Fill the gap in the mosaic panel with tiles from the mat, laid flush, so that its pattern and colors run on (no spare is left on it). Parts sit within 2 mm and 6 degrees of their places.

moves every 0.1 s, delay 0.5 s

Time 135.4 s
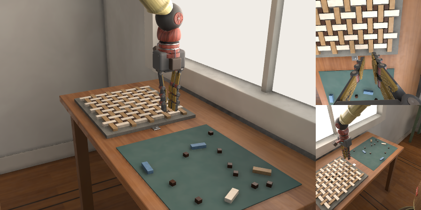C522 R508600501500600500587500549020e447466445

R524510483
R515512489
R506511494
R501507499
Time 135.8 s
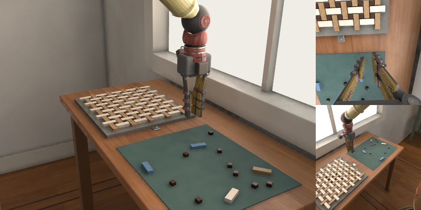C522 R529600489500600500587500549020e456471439

R499503500
hold
hold
hold
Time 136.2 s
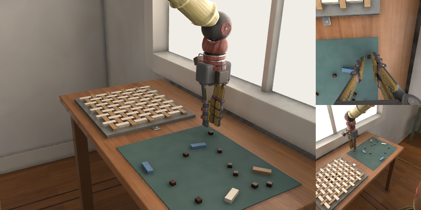C522 R539604481499600500587501549020e463479435

hold
R498498500
R497498501
hold
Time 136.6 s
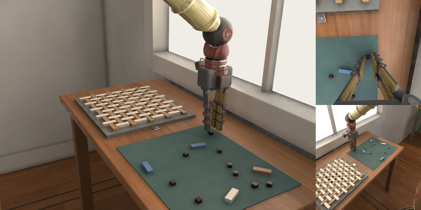C522 R541608481500600500587500549020e464481435

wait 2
R498502500
R498505500
R498506500
R499504500
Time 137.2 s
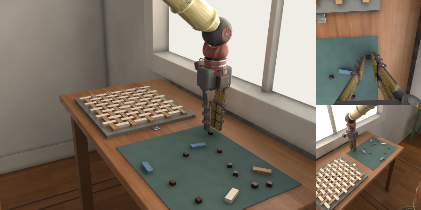C522 R540608481500600500587500549020e463481435

R498502499
hold
hold
R499498500
R499499500500500500489
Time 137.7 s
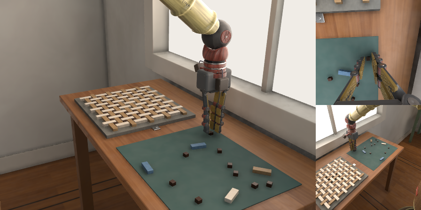C522 R540610481500600500587500549020e464483436

hold
hold
hold
R498497500
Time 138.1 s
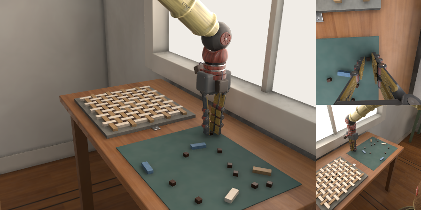C522 R540611481500600500587500549020e464483436

hold
hold
hold
R499498500500500500497
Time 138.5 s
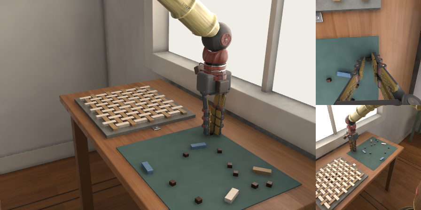C522 R540611481500600500587500549020e464483436

hold
hold
hold
hold
hold
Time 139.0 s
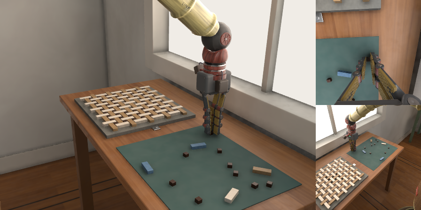C522 R540611481500600500587500549012e464483436

R498490500
R496481502
R489474510
R479475520
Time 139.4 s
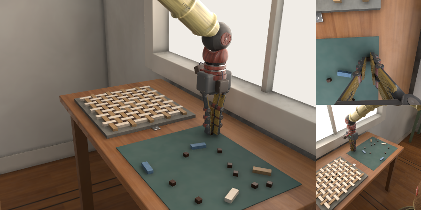C522 R540611481500600500587500549011e464483436

R471482530
R466490536
R464496539
R464497539
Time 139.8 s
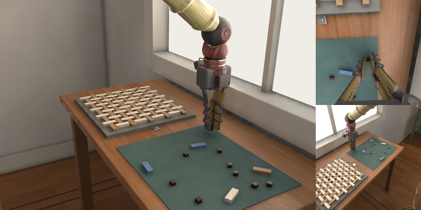C522 R540606482500600500587500549011e463481435

R463499538
R464498539501500500500
R464497539
R464497539
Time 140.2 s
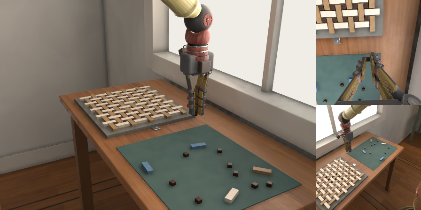C522 R529600493500600500587500549011e456474441

R464498538
R464499538
R464499538
R465499537
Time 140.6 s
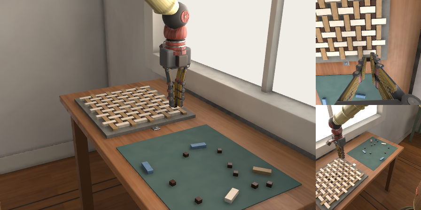C522 R512600513500600500587500549011e448473450

R469501533
R474503528
R481506520
R487508513
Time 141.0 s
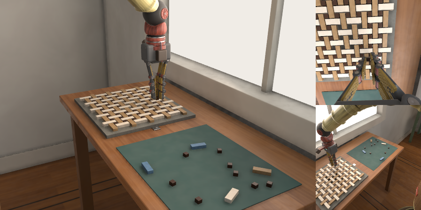C522 R496600530501600500587500549011e439474459

R493508506
R498506501
hold
hold
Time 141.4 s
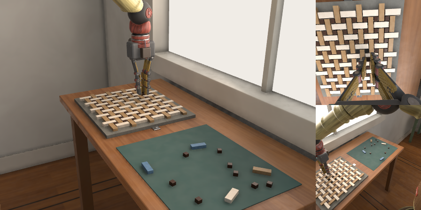C522 R483602544501600500587500549011e432478467

hold
hold
hold
hold
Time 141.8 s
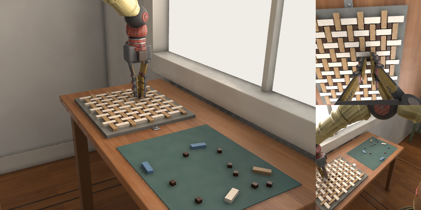C522 R481605547500600500587500549011e431481470

R500498498
R501498497
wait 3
R500501499
R500503499
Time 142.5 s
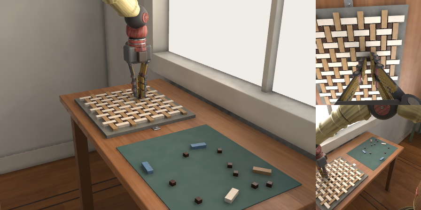C522 R481606547500600500587500549011e431481470

R500503498
R500501498500500500505
hold
hold
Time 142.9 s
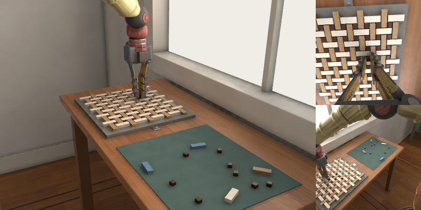C522 R481606546500600500587500549011e431481470

hold
hold
hold
hold
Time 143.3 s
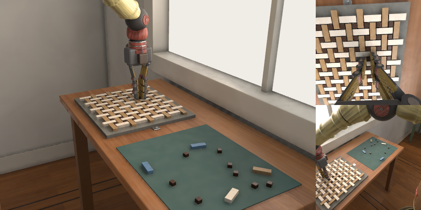C522 R481608546500600500587500549011e431483470

hold
R504496501
R508494504
R507496503
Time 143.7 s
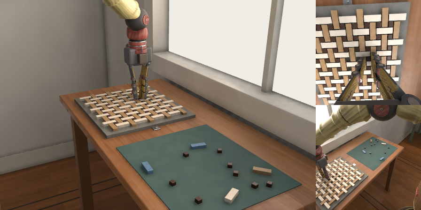C522 R481607546500600500587500549017e431483470

R504500500
R502501500
R500500499
R499501498
hold
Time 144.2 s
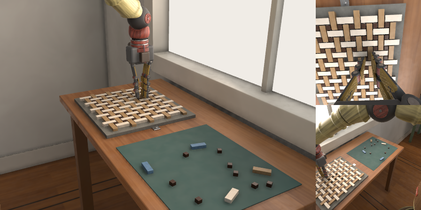C522 R483606548500600500587500549017e432484470

hold
R500492496500500500504
R501484492
R506480481501499500500
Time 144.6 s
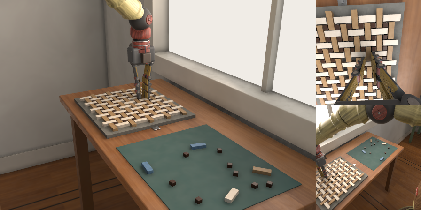C522 R484607548500600500587500549016e433486471

R511482467501498500500
R515489455500498500500
R517494449500498500500
R517498447499498500500
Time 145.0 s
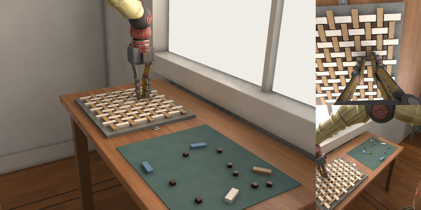C522 R484606547500600500587500549017e433485471

R518498447499498500500
R518498447499498500500
R518498447499498500500
R517498447500498500500
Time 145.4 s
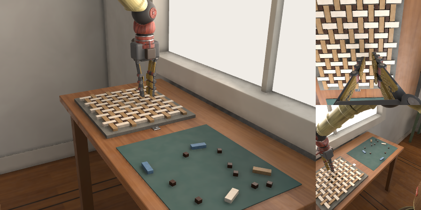C522 R488600535501600501586499551020e435473463

R518498447500498500500
R518498446499498500500
R518498447499498500500
R517499447499498500500
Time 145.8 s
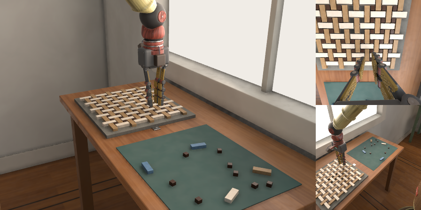C522 R497600510501600501584499554020e439465452

R517499447499498500500
R517498448499498500500
R516499449499498500500
R515502454499497500500
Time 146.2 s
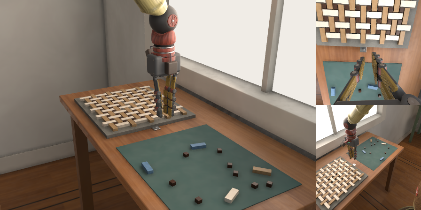C522 R505600487500600501583499556020e444459440

R512505461
R509510471499498500500
R506512481
R502511491500499499500
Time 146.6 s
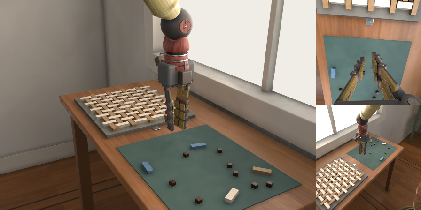C522 R513600465500600501581499559020e449455428

R500507497500499499500
R498504499
hold
hold
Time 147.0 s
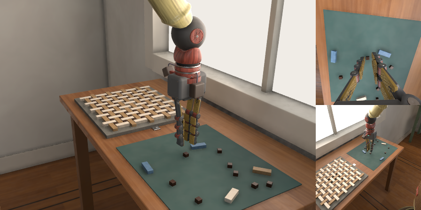C522 R518603450499600501579500561020e454456419

hold
hold
R498498500
R497498501
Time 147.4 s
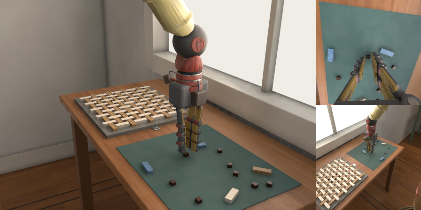C522 R519608448500600501578500562020e455459419

hold
R498498501
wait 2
R499502500
R499506500
R499506500
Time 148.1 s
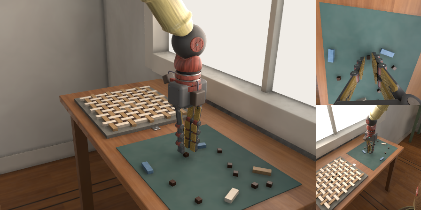C522 R519608448500600501578500562020e455459419

R499504500
hold
hold
R499498500500500500489
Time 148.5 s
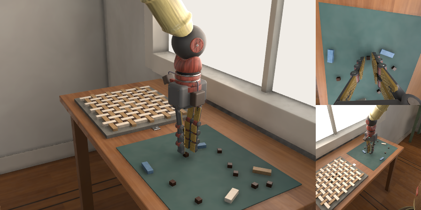C522 R519608449500600501578500562020e455459419

hold
hold
hold
hold
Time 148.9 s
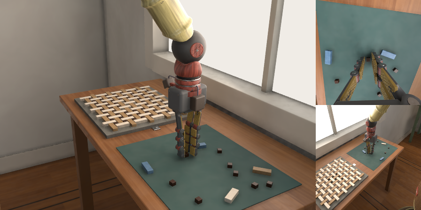C522 R519611449500600501578500562020e456461420

hold
hold
hold
hold
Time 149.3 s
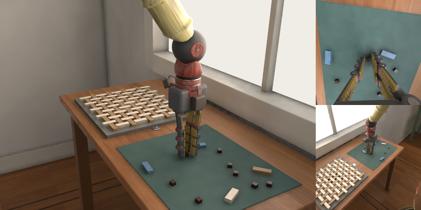C522 R519611449500600500578500562020e456461420

R499498499500500499497
hold
hold
hold
hold
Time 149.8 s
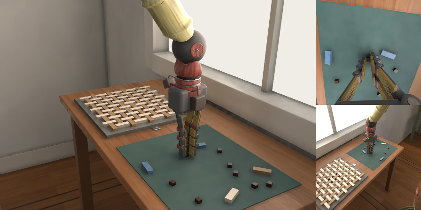C522 R519611449500600500578500562012e456461420

hold
hold
R498490501
R497482503500501500500
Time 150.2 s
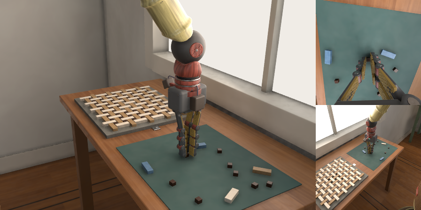C522 R519611448501600500578499562012e456461420

R493475513
R486476525500501501500
R481482539500502501500
R477490547500502500500
R476496550500502500500
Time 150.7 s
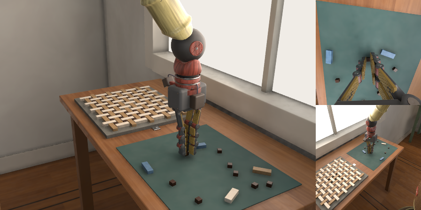C522 R519610449500600500578499562011e456460419

R475497551500502500500
R475498550500502500500
R475498550501502500500
R475498550501502501500
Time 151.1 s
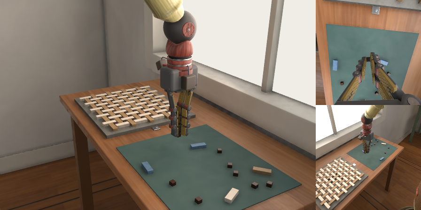C522 R514601459500600501580500561011e450455424

R475498550501502501500
R475499550501502500500
R476498550501502500500
R476498550501502500500
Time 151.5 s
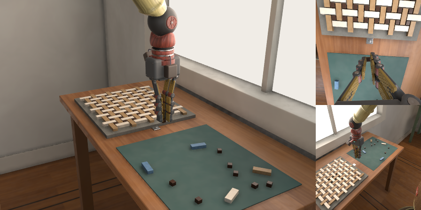C522 R502600483500600499582500558011e444456436

R476498550501503500500
R476499548
R477499546501502500500
R480500541501502500500
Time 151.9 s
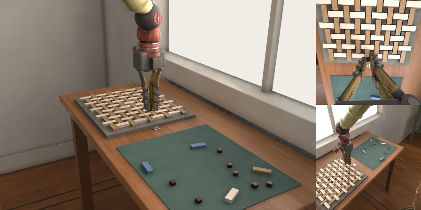C522 R491600506500600500583500555011e438459447

R483503534501502500500
R488507524501502500500
R492509516501502501500
R496507508
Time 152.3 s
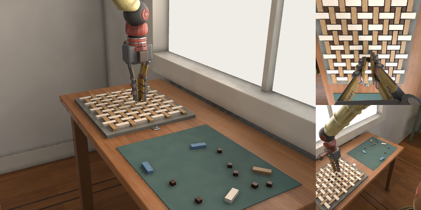C522 R482600525500600499585500553011e432465459

R499505502
hold
hold
hold
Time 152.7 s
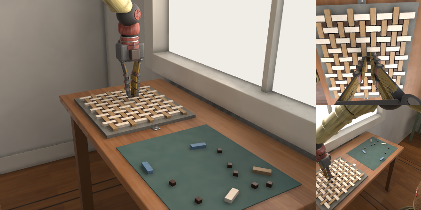C522 R475602540500600499587500550011e428473467

hold
hold
hold
R500498498
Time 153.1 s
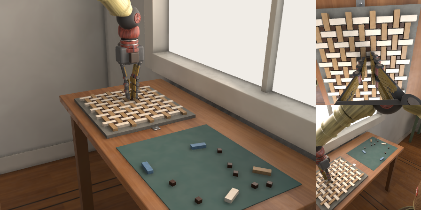C522 R474606543499600500587501549011e428476468

R501498497
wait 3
R500501499
R500503499
R500503499
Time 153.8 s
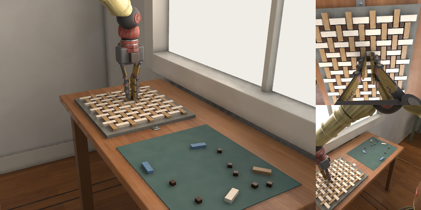C522 R474605543500600500587500549011e428476468

R500501499500500499505
hold
hold
hold
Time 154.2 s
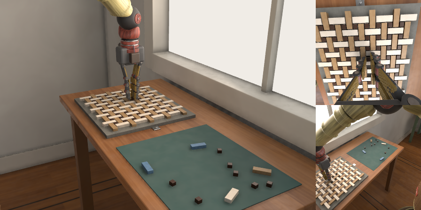C522 R474606542500600500587500549011e428476468

hold
hold
R504496501
R508494503
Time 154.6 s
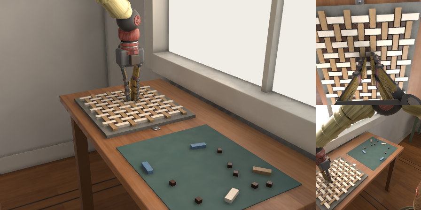C522 R474607543500600500587500549012e428477469

R508496503
R504500500
R501502499
R500501500
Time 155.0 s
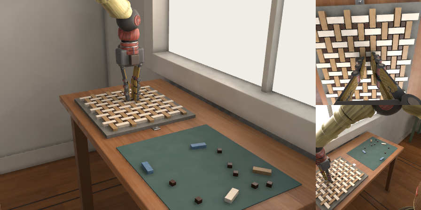C522 R474607543500600500587500549017e428477469

hold
hold
R501492497501499500504
R503484494501498500500
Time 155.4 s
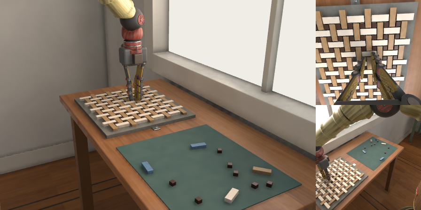C522 R477607544500600500587500549017e429479469

R511480483500494500500
R519483470500491501500
R526489462500489501500
R529494458500488500500
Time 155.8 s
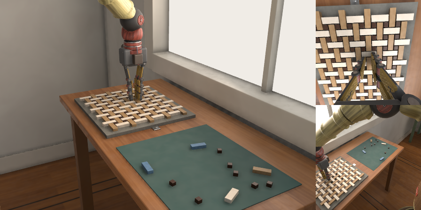C522 R477607544500600500587500549017e429479469

R530498457499488500500
R530498457499488500500
R530498457500488500500
R530498457500488500500
